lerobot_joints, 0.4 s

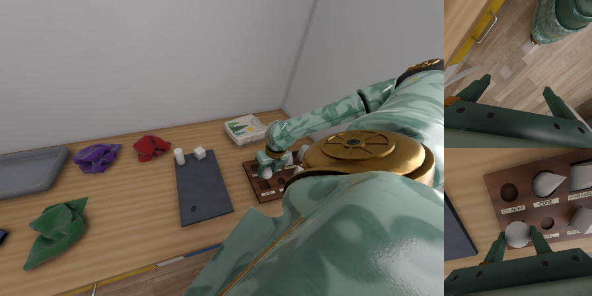R joints 65 106 -100 131 85 -63 81, 220 -452 82, 0 1 -100, -55 -84 -1, 49. L joints 87 94 -89 137 115 -100 -17, 296 379 194, -1 0 -100, -100 3 1, 110. Torso joints 341. Base. Head -49 46. Camera 118 -61 599, 46 -52 -72, -75 -66 0
{"right_j1.pos": 64.7, "right_j2.pos": 105.9, "right_j3.pos": -99.5, "right_j4.pos": 130.7, "right_j5.pos": 85.3, "right_j6.pos": -63.0, "right_j7.pos": 81.2, "right_grip.pos": 44, "left_j1.pos": 86.9, "left_j2.pos": 93.9, "left_j3.pos": -89.5, "left_j4.pos": 137.0, "left_j5.pos": 114.9, "left_j6.pos": -100.5, "left_j7.pos": -17.1, "left_grip.pos": 100, "t1.pos": 341.0, "forward.pos": 0.0, "left.pos": 0.0, "turn_left.pos": 0.0, "pan.pos": -48.7, "tilt.pos": 45.8}

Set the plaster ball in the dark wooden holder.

{"right_j1.pos": 63.1, "right_j2.pos": 115.7, "right_j3.pos": -104.5, "right_j4.pos": 128.3, "right_j5.pos": 85.4, "right_j6.pos": -53.5, "right_j7.pos": 68.0, "right_grip.pos": 37, "left_j1.pos": 87.0, "left_j2.pos": 93.9, "left_j3.pos": -89.4, "left_j4.pos": 137.0, "left_j5.pos": 115.0, "left_j6.pos": -100.6, "left_j7.pos": -17.0, "left_grip.pos": 100, "t1.pos": 340.6, "forward.pos": 0.0, "left.pos": 0.1, "turn_left.pos": 0.0, "pan.pos": -48.7, "tilt.pos": 45.8}
